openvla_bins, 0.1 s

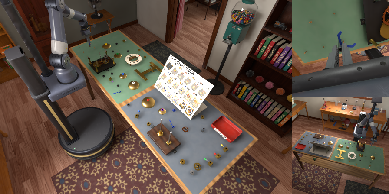R -535 -524 1652, 0 64 77, 59 61 -52, 11. Base. Camera 1099, -1 -64 -77

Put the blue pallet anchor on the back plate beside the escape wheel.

141 130 120 128 137 139 16 128 128 128
